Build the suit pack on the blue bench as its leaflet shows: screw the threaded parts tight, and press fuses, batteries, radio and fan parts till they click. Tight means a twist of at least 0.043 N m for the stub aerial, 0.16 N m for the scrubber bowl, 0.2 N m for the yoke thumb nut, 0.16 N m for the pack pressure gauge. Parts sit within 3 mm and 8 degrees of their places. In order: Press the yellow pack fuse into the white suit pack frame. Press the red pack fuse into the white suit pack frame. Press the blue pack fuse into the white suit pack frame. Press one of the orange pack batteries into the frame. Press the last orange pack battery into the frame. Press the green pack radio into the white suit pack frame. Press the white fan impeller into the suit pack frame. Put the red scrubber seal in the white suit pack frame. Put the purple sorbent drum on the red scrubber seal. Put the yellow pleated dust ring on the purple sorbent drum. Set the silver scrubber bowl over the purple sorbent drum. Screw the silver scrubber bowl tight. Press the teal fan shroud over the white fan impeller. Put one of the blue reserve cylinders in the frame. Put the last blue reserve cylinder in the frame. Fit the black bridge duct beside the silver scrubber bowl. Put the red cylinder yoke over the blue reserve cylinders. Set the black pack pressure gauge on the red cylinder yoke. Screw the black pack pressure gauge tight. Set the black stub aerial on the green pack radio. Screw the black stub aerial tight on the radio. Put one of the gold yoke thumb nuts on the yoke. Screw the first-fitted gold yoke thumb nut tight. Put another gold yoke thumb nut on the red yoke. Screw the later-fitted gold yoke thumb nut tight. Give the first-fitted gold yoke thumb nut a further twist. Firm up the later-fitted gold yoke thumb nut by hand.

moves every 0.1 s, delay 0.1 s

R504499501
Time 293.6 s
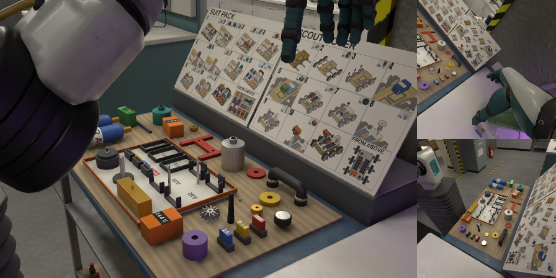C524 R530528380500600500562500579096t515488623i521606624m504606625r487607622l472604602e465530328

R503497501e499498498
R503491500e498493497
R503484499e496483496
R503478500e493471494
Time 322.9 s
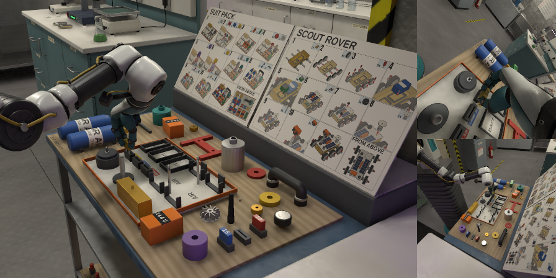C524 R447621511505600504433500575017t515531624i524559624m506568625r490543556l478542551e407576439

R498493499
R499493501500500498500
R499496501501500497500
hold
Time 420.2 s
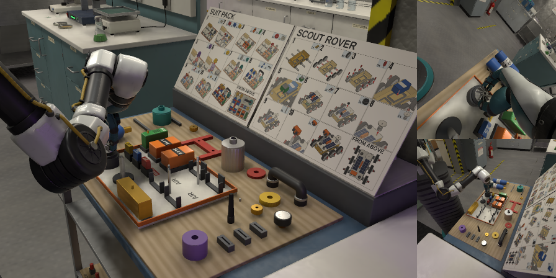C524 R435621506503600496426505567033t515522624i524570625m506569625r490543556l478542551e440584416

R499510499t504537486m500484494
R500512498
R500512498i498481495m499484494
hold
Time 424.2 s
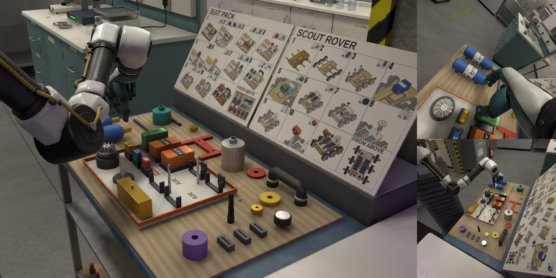C524 R446607529500600496458503591058t515510624i524583626m506583625r490540566l479539560e436581436

R550499488501522499500
R552499477502520499500
R549498476502519499500
R548498476501519499500
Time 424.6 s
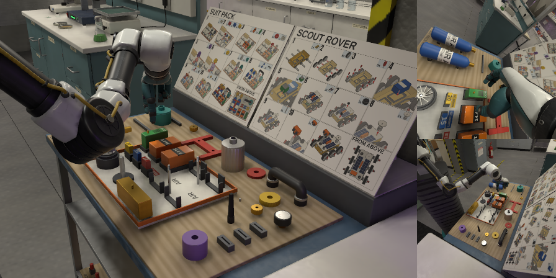C524 R465607524500600498485502599058t515510624i524583626m506583625r490540566l479539560e446577428

R548498476501519499500
R549498475501518500500
R549498475501518500500
R549499475500519499500
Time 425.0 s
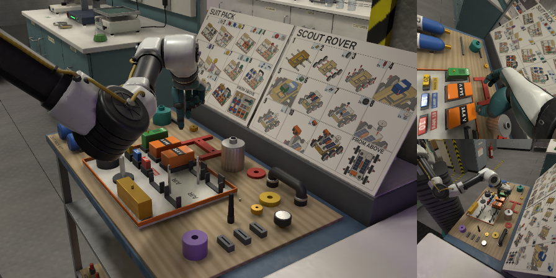C524 R486607514499600499512501599058t515510624i524583626m506583625r490540566l479539560e459568415

R549499475500519499500
R548498475501518499500
R549498475501518499500
R547498475501518499500
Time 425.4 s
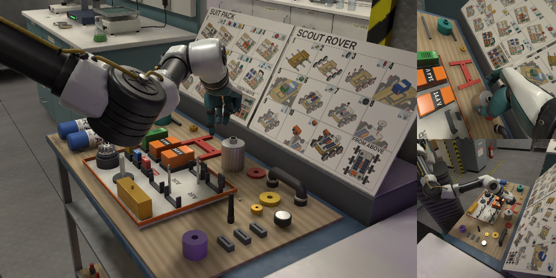C524 R508607504500600500539500592058t515510624i524583626m506583625r490540566l479539560e467558407

R546500476501519500500
R539508479500516500500
R529517484500513499500
R515524490500509499500
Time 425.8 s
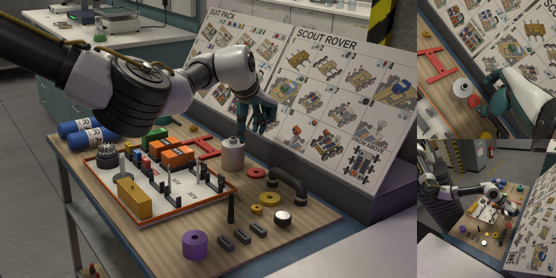C524 R528611495500600500562500578058t515510624i524583626m506583625r490540566l479539560e469555407

R504528495500505499500
R498528498500503499500
R497525499500502499500
R498517499
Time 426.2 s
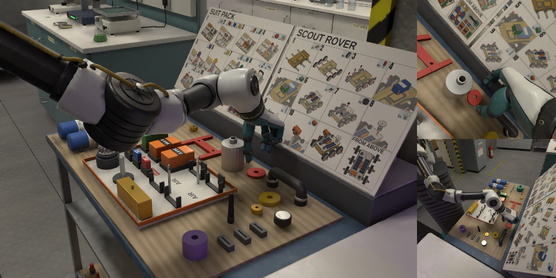C524 R530623494500600500567500574058t515510624i524583626m506583625r490540566l479539560e463563412

R498507499
R498501498
hold
hold
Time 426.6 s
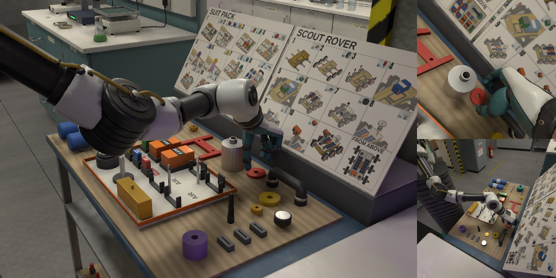C524 R530626494500600500567500574058t515510624i524583626m506583625r490540566l479539560e462565413

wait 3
R498497498
hold
R498497498
hold
hold
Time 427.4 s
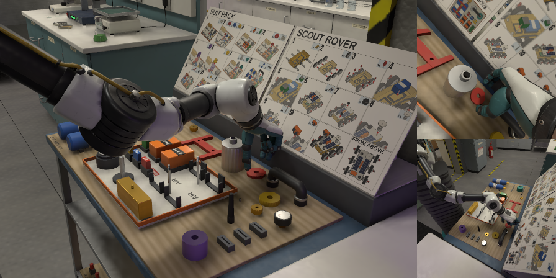C524 R530626494500600500567500574058t515510624i524583626m506583625r490540566l479539560e462564413

R497507499
R497516500
R497517500
R498511499
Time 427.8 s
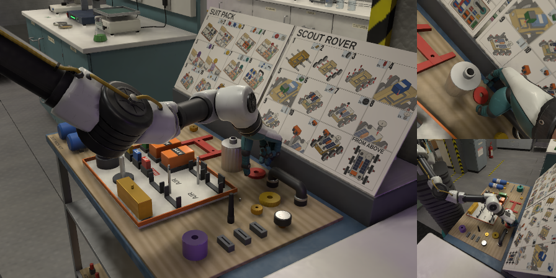C524 R529630494500600500567500574058t515510624i524583626m506583625r490540566l479539560e461566415

R498505498
hold
hold
Rt499506500i500495500m500495500
hold
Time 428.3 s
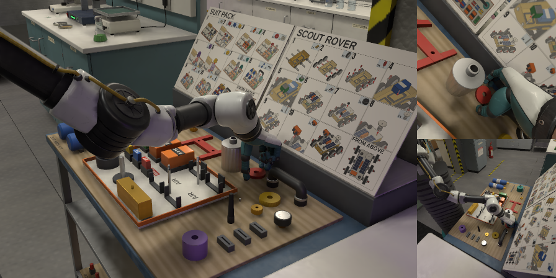C524 R529633494500600500567499574058t515510624i524583626m506583625r490540566l479539560e459568417

Rm500495500
Rt500505500i500494500m500495500
Rm500495500
Rt500504500i500494500m500495500
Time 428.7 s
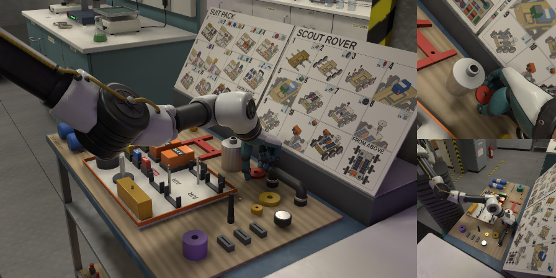C524 R529633494500600500567500574048t515514624i524578626m506577625r490540566l479539560e459568417

Rt500505500i500494500m500495500
Rt501500500i500493500m500501500
Rt500502500i499498500m500499500
Rt501507499i499497499m500497499r500500499l500500499
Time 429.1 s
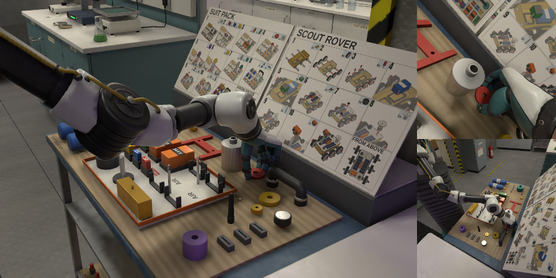C524 R529633495500600500567499574044t515514625i524572626m506574626r490540566l479539560e459568417

Rt501512498i499495498m500494498r500500497l501500497
Rm500496499
Rm500495499r500500497l501501497
R498495499t500511499r500500497l501501497
R499491499r500500497
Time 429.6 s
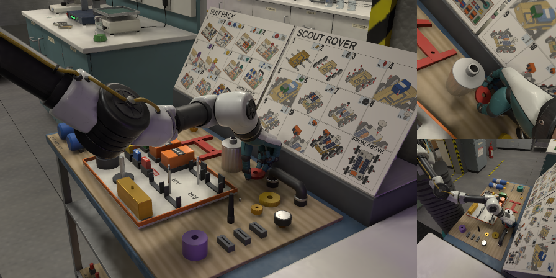C524 R529633494500600500567500574042t515516624i524572625m506573625r490540563l479539556e459568417

R499481498r500500497l500500498
R499472498
R499459498500499500500r500501497l500500498
R496451500500496500500
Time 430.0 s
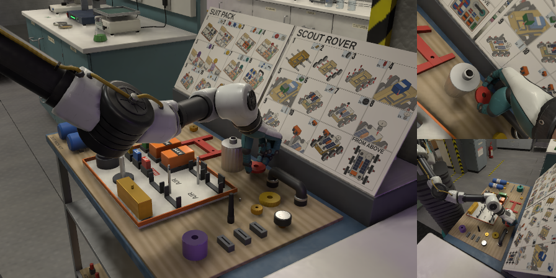C524 R529627494500600500567499574041t515516624i524572625m506573625r490540560l479540554e462565413

R485452504500491500500
R472462509500487500500r499501499l500501499
R461478514500484500500
R454491518500482501500
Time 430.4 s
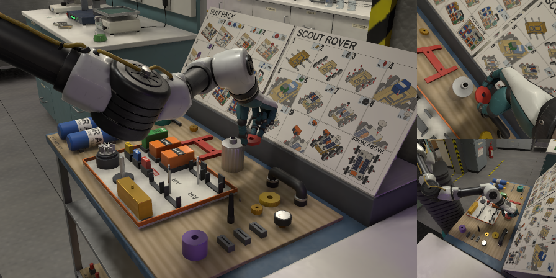C524 R524609497501600500558499582041t515516624i524572625m506573625r490541557l479540552e470554405

R450497519500481501500r500501499l500501499
R450497519500481500500
R451498519500482500500
R450498520500482501500
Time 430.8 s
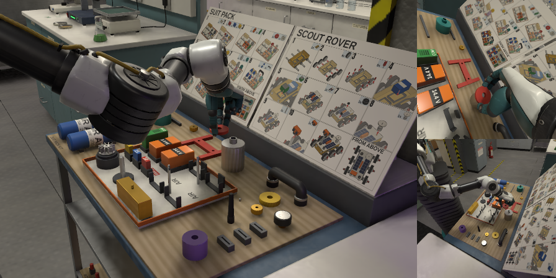C524 R504607505501600500533500594041t515516624i524572625m506573625r490542556l478541551e468557405

R450498520500481501500
R450498520500481501500
R450498519500482500500
R450498519500482500500
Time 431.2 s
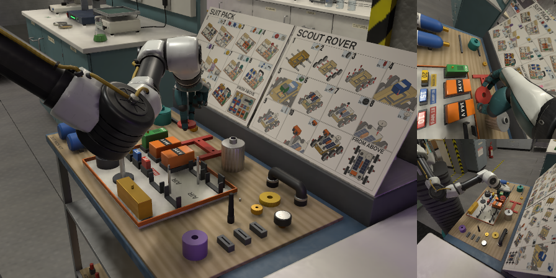C524 R483607514500600500506500600041t515516624i524572625m506573625r490542556l478542551e460567412

R450498519500481500500
R451498519500481501500
R449499516500481501500
R449499510500481500500
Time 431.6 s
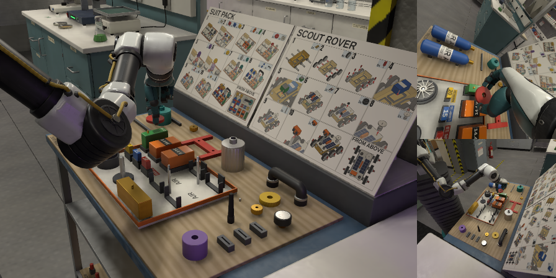C524 R462607523500600500479500598041t515516624i524572625m506573625r490542556l478542551e448577424

R448498501500480500500
R448498492500480500500
R450499484500481500500
R451499478500481500500
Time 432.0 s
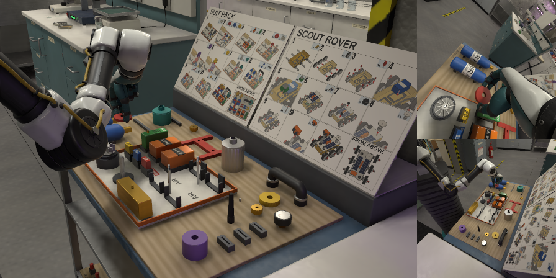C524 R440607524500600500451500587041t515516624i524572625m506573625r490542556l478542551e436583430

R451498475499481501500
R452499475499482501500
R456499477500483500500
R462499479499485500500
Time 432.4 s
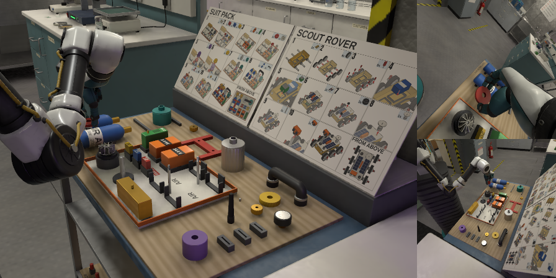C524 R417607513500600500427500568041t515516624i524572625m506573625r490542556l478542551e422591427

R477498488499492501500
R491499495499497501500
hold
hold
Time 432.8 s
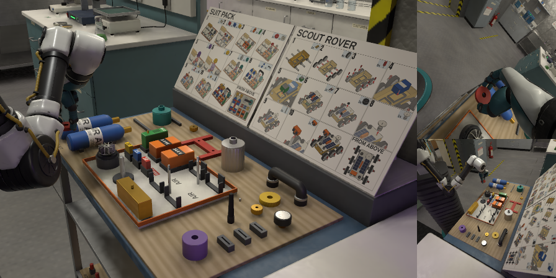C524 R409606509500600500420500560041t515516624i524572625m506573625r490542556l478542551e417592426

hold
hold
R498499500
R499500500
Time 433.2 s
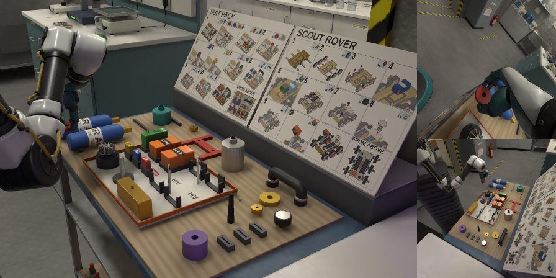C524 R410607509500600499420500560041t515516624i524572625m506573625r490542556l478542551e417592427

hold
hold
hold
B500499496
B501498484
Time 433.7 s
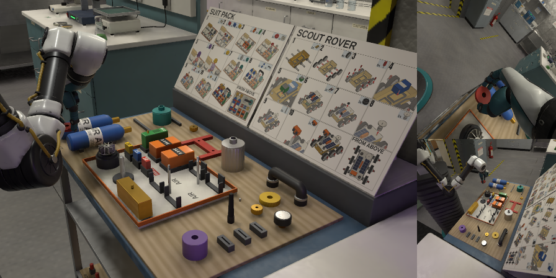C524 R410607509500600499420500560041t515516624i524572625m506573625r490542556l478542551e417592427

B503496467
B505495451
B506493439
B506492433
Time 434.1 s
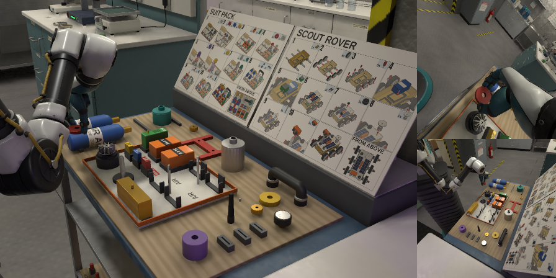C524 R423607502500600499427500569041t515516624i524572625m506573625r490542556l478542551e422592419

B507492432
B506493439
B505494448
B503496462
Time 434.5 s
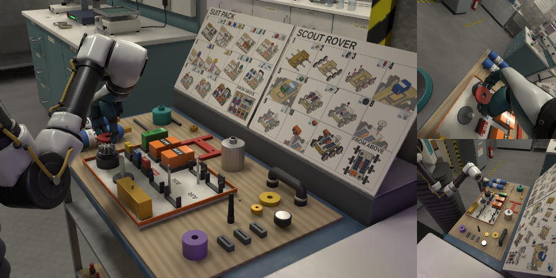C524 R441607491499600499440500580041t515516624i524572625m506573625r490542556l478542551e425592411

B502498479
hold
R498498500500500499500
hold
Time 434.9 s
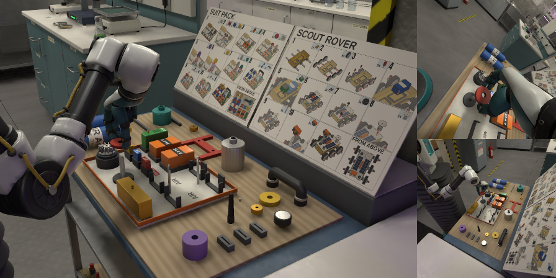C524 R448607485500600499446500584041t515516624i524572625m506573625r490542556l478542551e426592406

R499499500
hold
hold
R499500500
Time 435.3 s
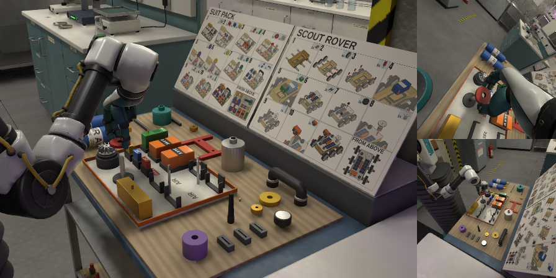C524 R448607485500600499446500584041t515516624i524572625m506573625r490542556l478542551e426592406

R499508500503500501500
R499516499505500501500
R499514499
R499507500
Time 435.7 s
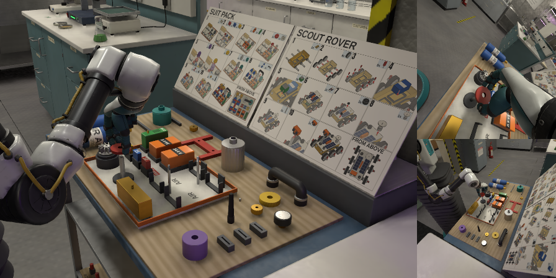C524 R448612485499600503446497584041t515516624i524572625m506573625r490542556l478542551e426592403

hold
hold
R499499500
hold
